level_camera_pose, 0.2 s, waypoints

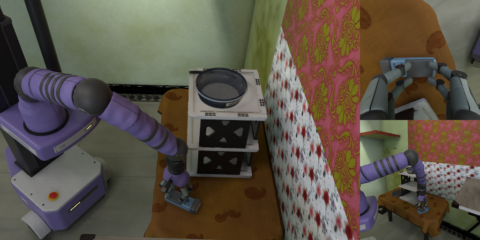R -6 1096 711, 0 100 0, -89 0 47, 34, tips 18 -25 147, 18 25 147, -18 24 147, -18 -24 146. Camera 1146, 0 71 71, 100 -1 0
R498774428500600500411500547034t500500500i500500500m500500500r500500500

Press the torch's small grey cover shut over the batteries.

R499776428500600500412500548033
